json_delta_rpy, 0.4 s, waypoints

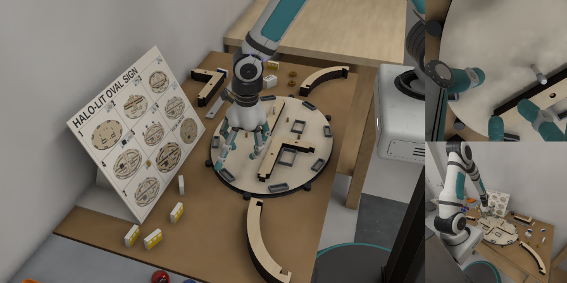R 476 106 72, -1 -1 -100, -100 9 1, 49, tips 0 -32 147, 113 -36 129, 19 26 147, -19 26 146, -113 -36 129. Base. Camera 313 1013 786, 21 -77 -60, -96 -26 -1

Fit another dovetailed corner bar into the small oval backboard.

{"arm": {"position": {"x": 13.0, "y": -34.0, "z": 25.2}, "rotation": {"roll": -0.3, "pitch": -0.5, "yaw": -24.5}, "thumb": {"thumb_x": 0.0, "thumb_y": -0.4, "thumb_z": -0.2}, "index": {"index_x": 0.1, "index_y": 0.0, "index_z": 0.2}, "middle": {"middle_x": 0.6, "middle_y": 0.6, "middle_z": -0.4}, "ring": {"ring_x": -0.2, "ring_y": 0.2, "ring_z": 0.1}, "little": {"little_x": 0.0, "little_y": 0.0, "little_z": 0.2}}, "base": {"forward": -0.1, "left": -0.1, "turn_left": 0.0}}
